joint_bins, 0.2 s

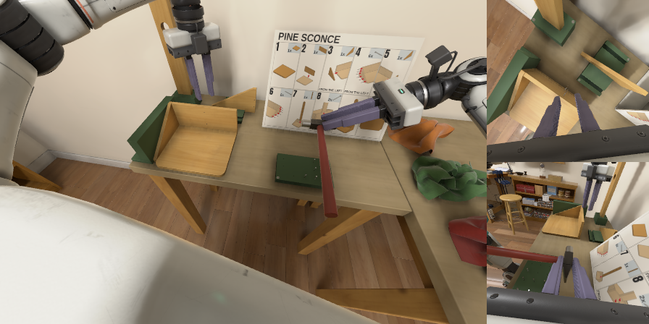R joints 71 28 -53 59 -61 88 -73, 558 -65 129, -16 85 -50, 98 19 0, 21. L joints 106 41 -95 67 99 -100 81, 561 310 138, 0 0 -100, 81 -58 0, 32. Torso joints 291. Base. Head 20 52. Camera 141 26 413, 58 21 -79, 34 -94 0

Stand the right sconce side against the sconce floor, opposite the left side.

128 128 128 128 128 128 128 0 128 114 126 113 130 128 49 65 129 128 128 128 128 128
